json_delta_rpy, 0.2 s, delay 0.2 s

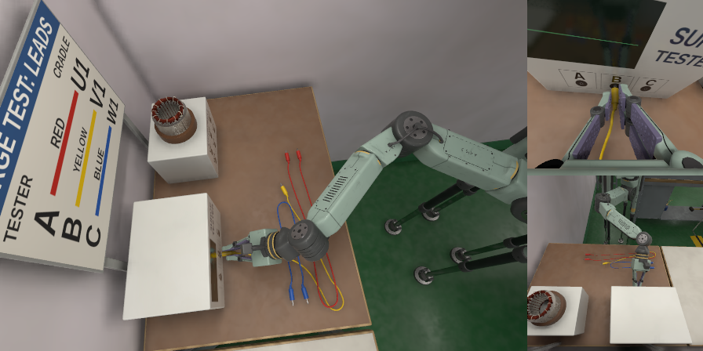R 979 -186 908, 72 -29 -63, -26 -96 14, 12. Base. Camera 909 -29 1660, -11 -41 -91, -93 37 -5

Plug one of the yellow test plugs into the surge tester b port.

{"arm": {"position": {"x": 2.4, "y": -0.3, "z": -0.3}, "grip": 0.00}}
